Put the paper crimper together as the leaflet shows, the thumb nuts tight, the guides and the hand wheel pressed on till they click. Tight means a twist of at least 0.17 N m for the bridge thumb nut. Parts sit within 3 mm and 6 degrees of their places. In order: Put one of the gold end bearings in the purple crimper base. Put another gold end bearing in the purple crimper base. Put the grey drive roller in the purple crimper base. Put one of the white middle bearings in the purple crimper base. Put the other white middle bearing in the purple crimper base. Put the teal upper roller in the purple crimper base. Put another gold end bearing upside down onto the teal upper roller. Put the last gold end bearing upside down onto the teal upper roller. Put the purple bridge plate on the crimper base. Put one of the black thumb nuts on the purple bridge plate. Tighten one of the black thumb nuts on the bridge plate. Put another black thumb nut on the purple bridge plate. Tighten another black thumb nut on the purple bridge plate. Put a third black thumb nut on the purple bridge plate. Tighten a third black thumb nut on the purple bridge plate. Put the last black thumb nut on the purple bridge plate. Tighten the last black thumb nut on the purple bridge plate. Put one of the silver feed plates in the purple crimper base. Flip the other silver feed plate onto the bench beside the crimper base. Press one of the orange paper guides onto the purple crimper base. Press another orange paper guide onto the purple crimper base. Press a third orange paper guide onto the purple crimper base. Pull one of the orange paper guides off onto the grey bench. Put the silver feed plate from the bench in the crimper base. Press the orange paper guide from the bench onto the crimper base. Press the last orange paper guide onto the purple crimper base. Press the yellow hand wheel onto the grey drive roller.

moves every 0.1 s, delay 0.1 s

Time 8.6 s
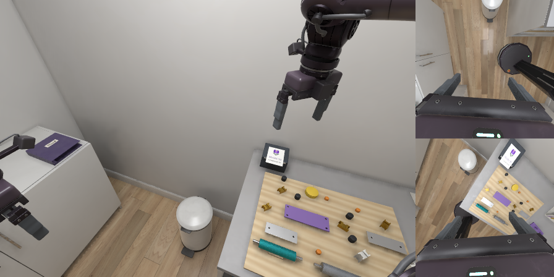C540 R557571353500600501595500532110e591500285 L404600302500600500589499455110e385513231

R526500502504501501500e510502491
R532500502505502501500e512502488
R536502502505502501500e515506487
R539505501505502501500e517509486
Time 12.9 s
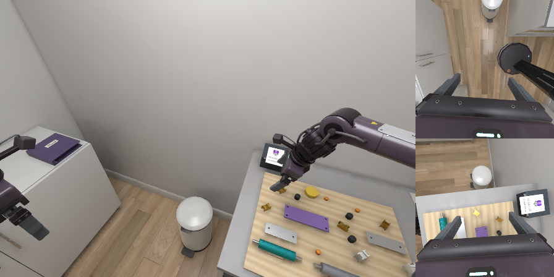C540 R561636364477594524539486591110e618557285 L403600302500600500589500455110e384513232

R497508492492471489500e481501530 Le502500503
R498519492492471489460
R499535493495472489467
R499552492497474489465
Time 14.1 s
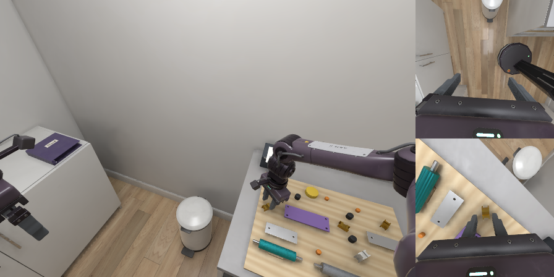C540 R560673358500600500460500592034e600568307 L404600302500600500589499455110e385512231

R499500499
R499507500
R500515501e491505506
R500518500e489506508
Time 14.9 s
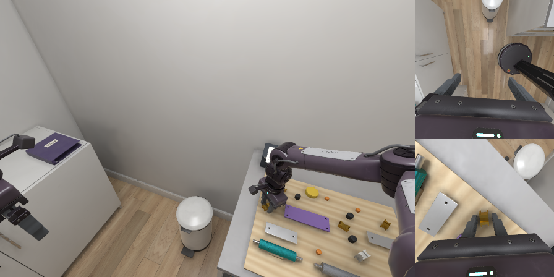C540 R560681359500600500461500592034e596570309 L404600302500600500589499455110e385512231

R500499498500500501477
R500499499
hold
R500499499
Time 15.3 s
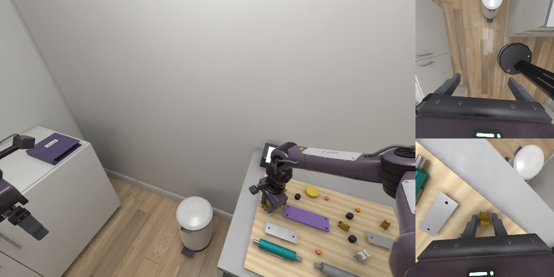C540 R560681359499600500461500592030e597570309 L404600302500600500589499455110e385512231

hold
hold
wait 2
R500485499
R500470499
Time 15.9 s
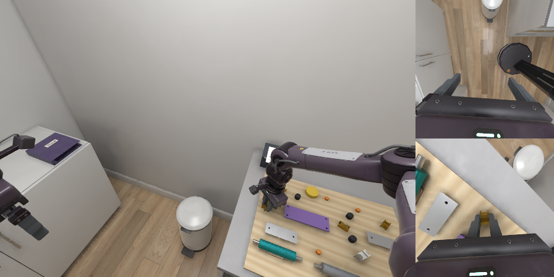C540 R560681359499600500461500592019e597570309 L404600302500600500589499455110e385512231

R500454499
R501445498
R505444501500498499500
R510451504500493499500
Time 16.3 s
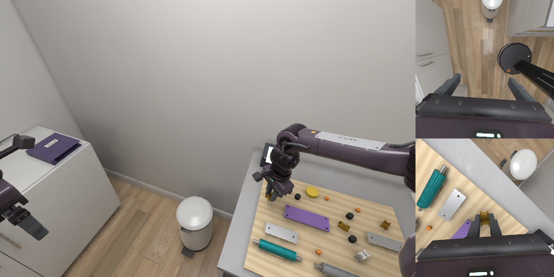C540 R560660359499600500460499592019e602564305 L404600302500600500589499455110e385512231

R512468505499482500500
R512484505499472500500
R513494505500468500500e499494502
R515496506500467500500
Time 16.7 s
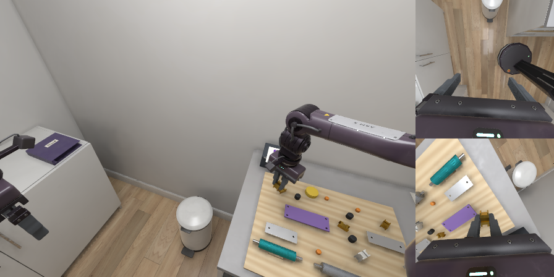C540 R566649362500600499434500575019e605559303 L404600302500600500589499455110e385512231

R516497507500467500500
R517498506500467501500
R517499506500468501500
R516499506500470500500
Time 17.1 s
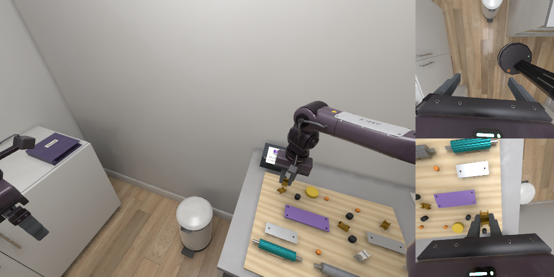C540 R573648365499600499406499534019e606557303 L404600302500600500589499455110e385512231

R512499505501477500500
R508499503501485500500
R504499500500493500500
R500498499
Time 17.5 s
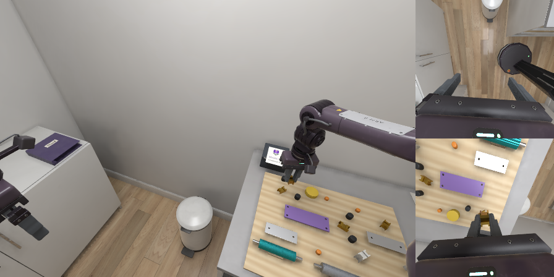C540 R578648368499600499400499504019e605557303 L404600302500600500589499455110e385512231

hold
hold
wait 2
B499498497
B496493487
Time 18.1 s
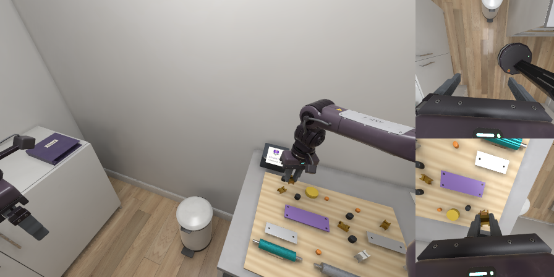C540 R578648368499600499400499503019e605557303 L404600302500600500589499455110e385512231

B492486472
B488478458
B485472447
B482467438
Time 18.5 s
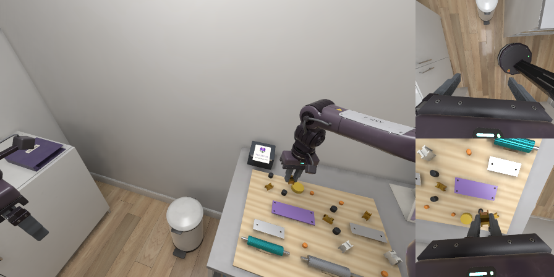C540 R579648367500600499400500503019e608557303 L404600302501600500589499455110e387512231

B480464431
B478463428
B478463428
B479465431
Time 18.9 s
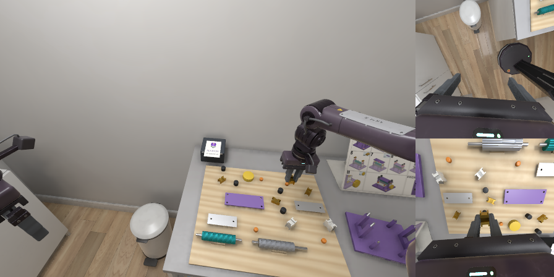C540 R578648367499600498400499504019e605557302 L404600301500600499589499455110e384512230

B481468437
R497498498500499499500 B484472446
B488478458
B492485471
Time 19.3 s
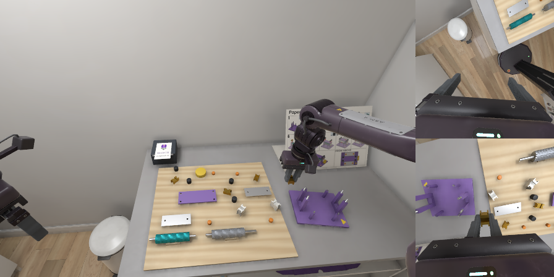C540 R577648367499600499400499503019e604557303 L403600302500600500589500455110e383513231

B496492485
R497498499
hold
hold
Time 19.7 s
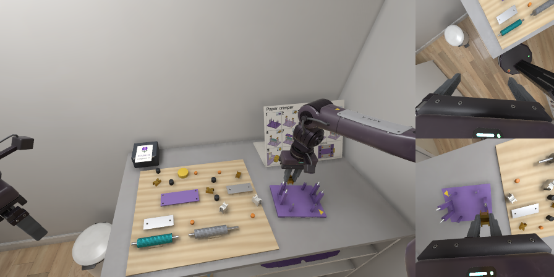C540 R576648368499600499400499503019e603557304 L402600302500600500589500455110e383513231

hold
hold
R503505499 L502499498
R502510499
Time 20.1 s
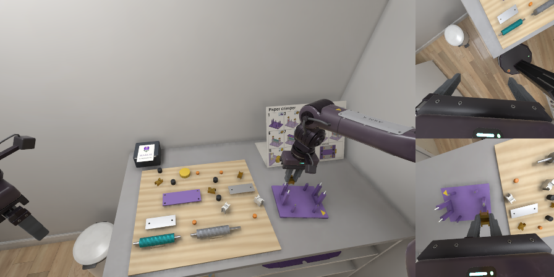C540 R578648368500600498400500503019e606557303 L404600302500600500589499455110e385512231

R501512499501500500500
R501510499
R501505499
hold
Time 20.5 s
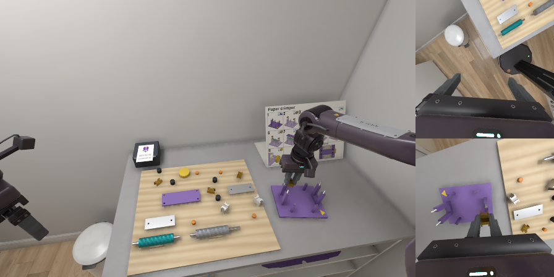C540 R579653368499600499400499503019e605558303 L403600302500600500589499455110e385513231

hold
hold
hold
hold
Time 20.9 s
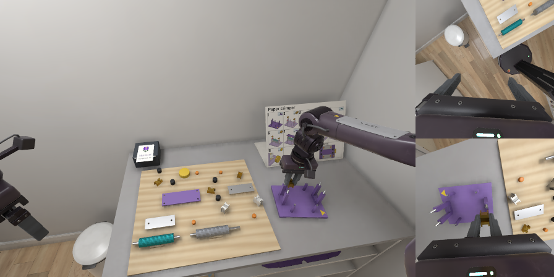C540 R579654368499600499400499503019e605559304 L403600302500600500589499455110e384513231

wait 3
R496503498500499500500
R494508497
R495510497500499500500
R498509499
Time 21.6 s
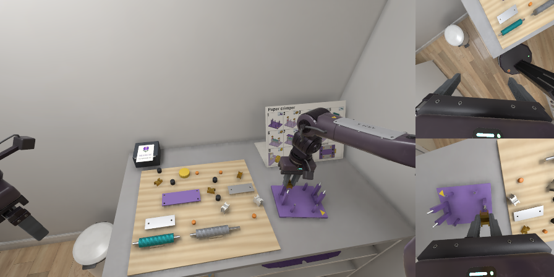C540 R578656368499600499400499502019e604559304 L403600302500600500589499455110e384513231

R499507499
R500506498
R500503499
R500501499
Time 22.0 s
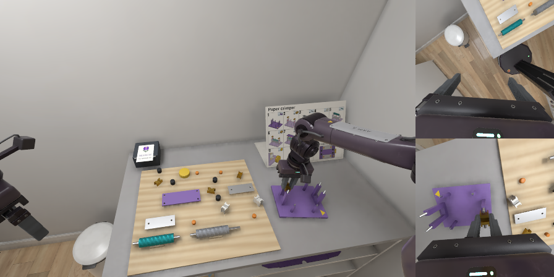C540 R577660367499600499400499501019e603561305 L403600302500600500589499455110e385513231

R499501498
R499502498
hold
hold
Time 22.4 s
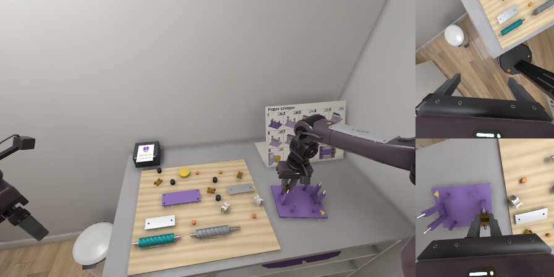C540 R577661368499600499400499501019e603561305 L403600302500600500589499455110e384513231

hold
R500509498
R500520498
R499525499
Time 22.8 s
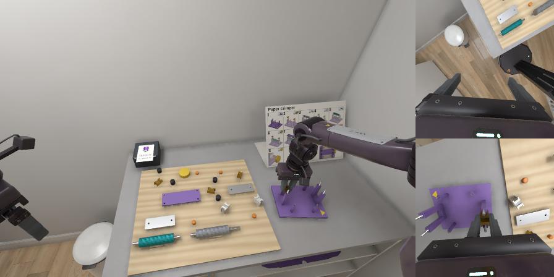C540 R577664368499600499400499501019e603562306 L403600302500600500589499455110e385513231

R499525499
R499521499
R499515498
R500507498
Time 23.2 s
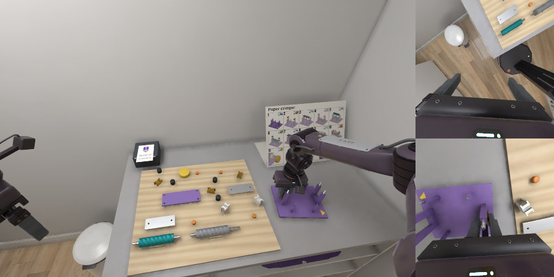C540 R577675367499600499400499501019e599566308 L403600302500600500589499455110e385513231

hold
hold
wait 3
R499499498
R498499498
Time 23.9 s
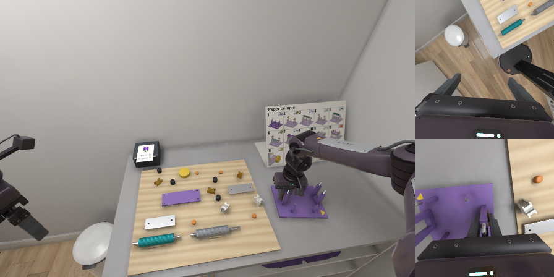C540 R577676367499600499400499501019e599567308 L403600302500600500589499455110e385513231

hold
hold
R499499498500500500510
hold
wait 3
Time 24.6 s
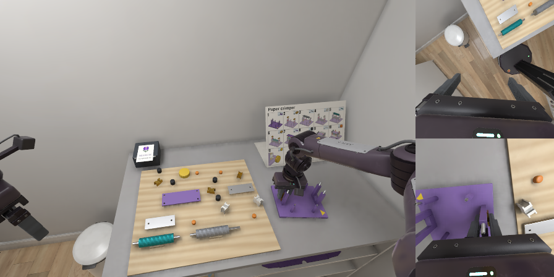C540 R577676367500600499400500501022e599567308 L403600302500600500589499455110e384513231

hold
R500496499
R500486499
R500473499
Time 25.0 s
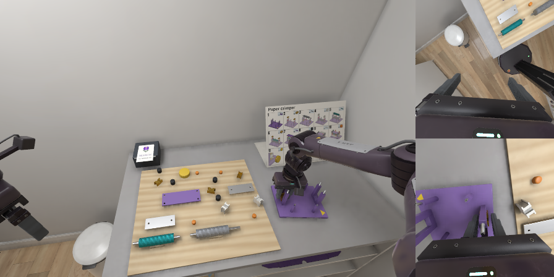C540 R577675367499600499400499501029e599567308 L403600302500600500589499455110e385513231

R500459499
R498450499500499500500
R491450499500496500500
R482457500500491500500e497485506
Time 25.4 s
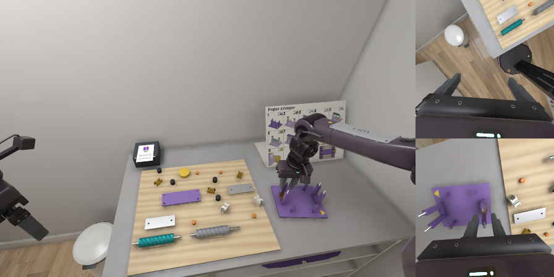C540 R576657368499600500400499500029e603561305 L403600302500600500589499455110e384513231

R465475504500481500500e484489517
R450492507499473499503e470493525
R443503508499472499500e462496529
R443506508500473500500e461500527
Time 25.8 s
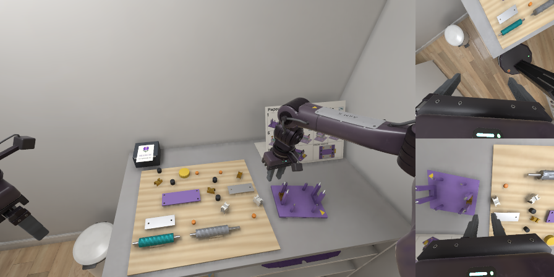C540 R559648370500600499405500469029e598556310 L403600302500600500589500455110e384512231

R446509506501472500500e461502523
R449513505501471501500
R450517505500471501500
R448519506500471500500
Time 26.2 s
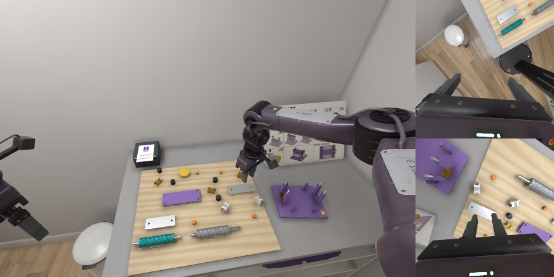C540 R536654374500600499427499432032e582556319 L404600302500600500589499455110e385513231

R447520507501472500500
R449521507501473500500
R452522507501474500500
R457524505500476501500
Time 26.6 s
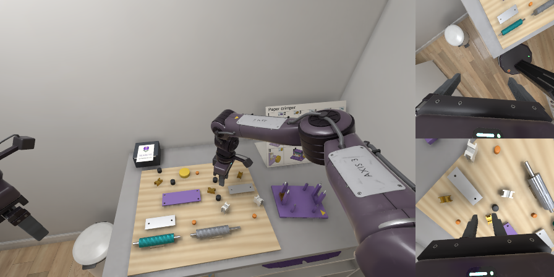C540 R514663377501600499462500408032e560561325 L404600302500600500589499455110e385512231

R474525502500485501500
R492523500
R502513499
R503504498
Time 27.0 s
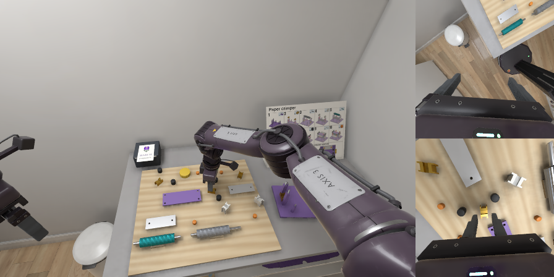C540 R504674379500600499479499402032e542569324 L404600302501600500589499455110e386513231

hold
L501499499
hold
hold
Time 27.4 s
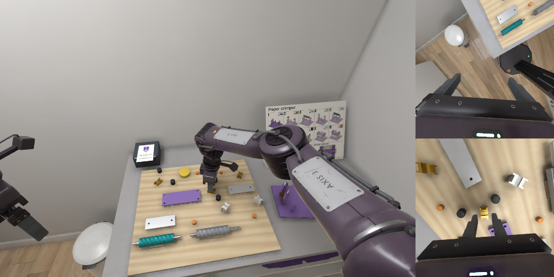C540 R504674379500600499479499402032e541570324 L404600302500600500589499455110e385513231

R502499498
R503499498
hold
hold
